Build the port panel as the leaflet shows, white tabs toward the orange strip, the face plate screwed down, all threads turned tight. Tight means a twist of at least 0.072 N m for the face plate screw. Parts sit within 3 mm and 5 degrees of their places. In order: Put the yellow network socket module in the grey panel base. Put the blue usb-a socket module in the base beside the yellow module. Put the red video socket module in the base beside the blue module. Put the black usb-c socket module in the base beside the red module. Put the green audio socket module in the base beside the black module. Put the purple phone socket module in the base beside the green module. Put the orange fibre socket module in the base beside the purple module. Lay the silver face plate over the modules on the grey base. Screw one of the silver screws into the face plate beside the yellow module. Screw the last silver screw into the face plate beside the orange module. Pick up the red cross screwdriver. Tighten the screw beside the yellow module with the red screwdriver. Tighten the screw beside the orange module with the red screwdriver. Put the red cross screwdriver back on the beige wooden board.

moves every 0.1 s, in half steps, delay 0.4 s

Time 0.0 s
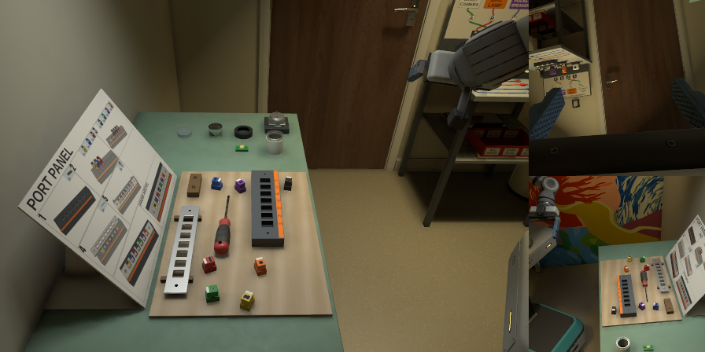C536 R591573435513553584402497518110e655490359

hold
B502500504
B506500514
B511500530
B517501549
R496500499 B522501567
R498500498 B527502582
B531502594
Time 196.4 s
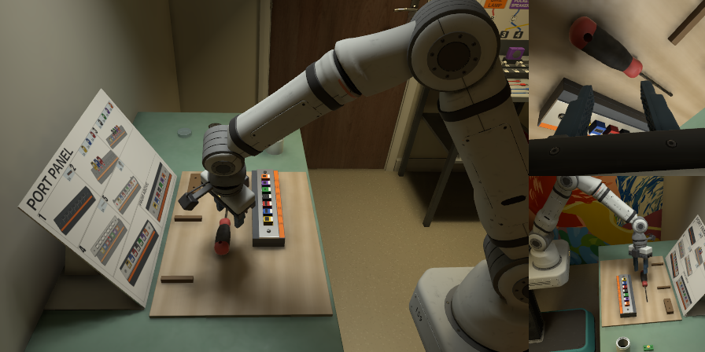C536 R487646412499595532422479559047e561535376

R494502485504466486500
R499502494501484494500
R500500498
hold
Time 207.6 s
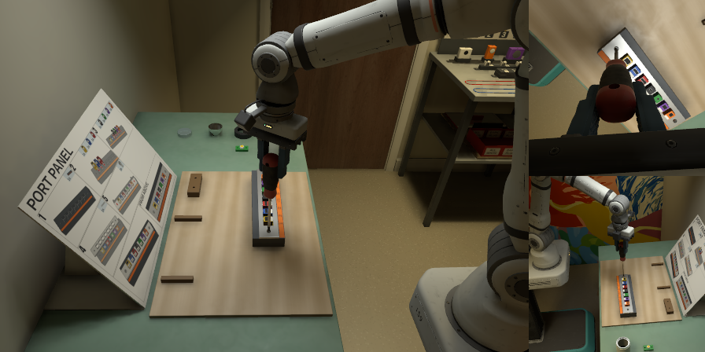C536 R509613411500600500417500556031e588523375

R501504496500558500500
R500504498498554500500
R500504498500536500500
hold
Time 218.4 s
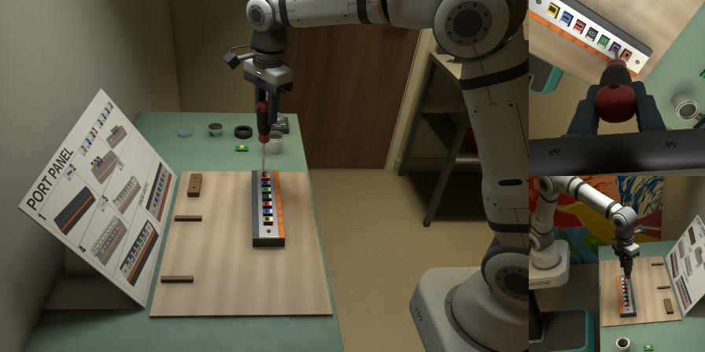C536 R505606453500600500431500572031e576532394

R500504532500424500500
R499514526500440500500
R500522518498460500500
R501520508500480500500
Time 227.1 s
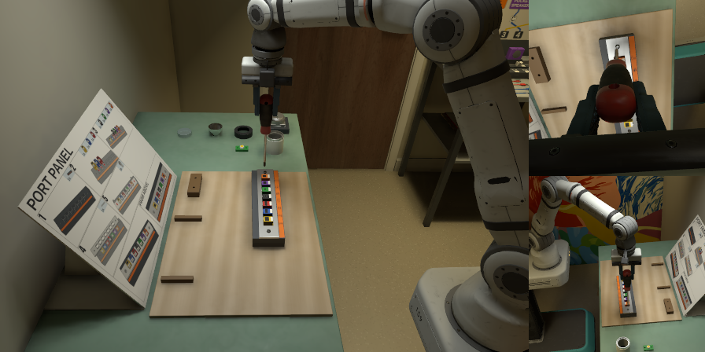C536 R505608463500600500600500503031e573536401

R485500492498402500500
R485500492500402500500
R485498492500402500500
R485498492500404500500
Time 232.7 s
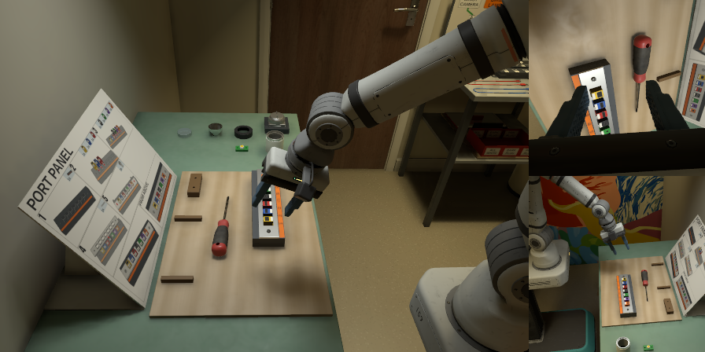C536 R509623396462591515408462496058e604519366

R500500500
hold
hold
hold
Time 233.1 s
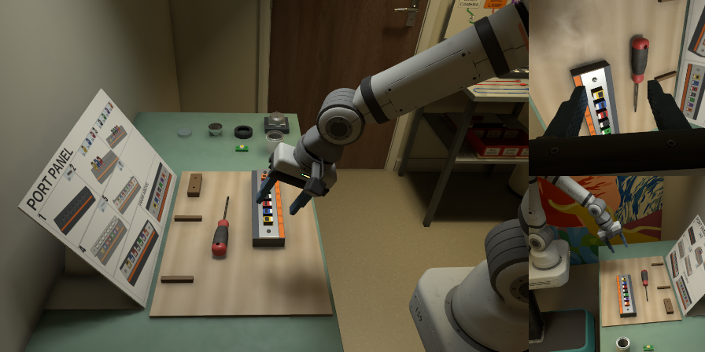C536 R511622396460591514409460497061e609519364

hold
hold
hold
hold
hold
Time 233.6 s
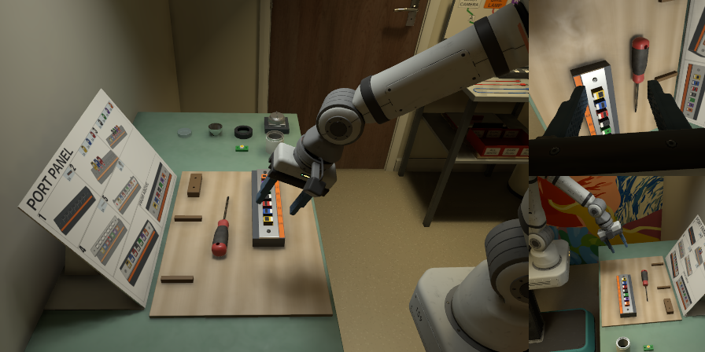C536 R511622396460591514408460497061e609519364

hold
hold
hold
hold
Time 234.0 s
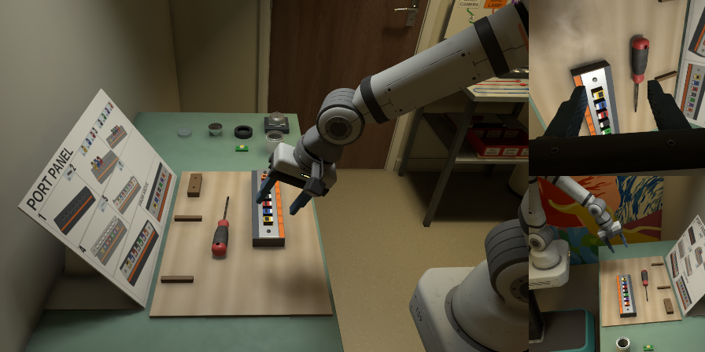C536 R511622396460591514408460497061e609519364

hold
hold
hold
hold
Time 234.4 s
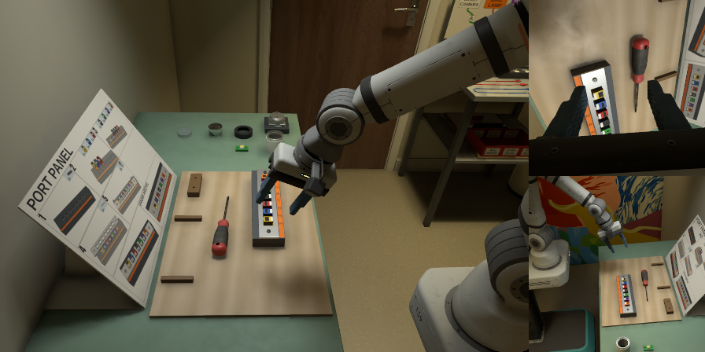C536 R511622396460591514408460497061e609519364

done
